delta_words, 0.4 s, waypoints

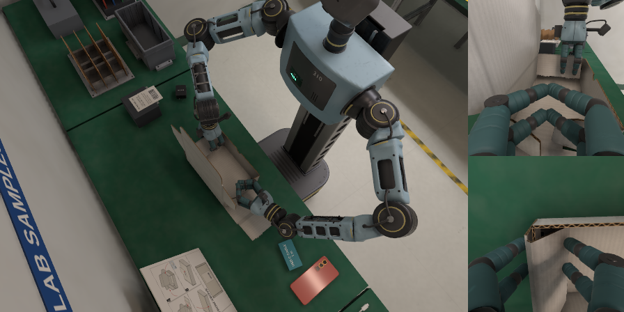R -64 1055 530, 0 100 0, 60 0 -80, 43, tips 19 -30 131, 19 30 131, -19 29 131, -19 -29 131. L 42 1011 331, -73 20 66, 67 1 74, 0, tips 19 7 127, 19 -4 125, -19 -5 126, -19 6 127. Base. Camera 1102, 2 91 40, 100 -2 0

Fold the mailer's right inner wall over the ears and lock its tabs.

R right 0 tipaway 0 close 1t500500500i500500500m500499500r500499500 L down 10 near 1 tipaway 0 open 14t500509505i500488506m500484507r500510505 B500500500
